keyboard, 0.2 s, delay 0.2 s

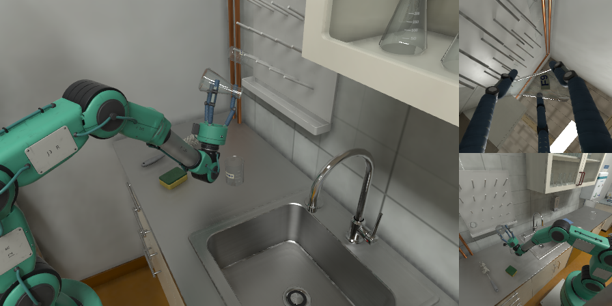R -41 465 1115, 22 -88 43, -67 18 72, 82. Camera 844, -2 55 83, 100 3 0

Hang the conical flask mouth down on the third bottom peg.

> d10 r29 w15 i10 q7 j3 x9
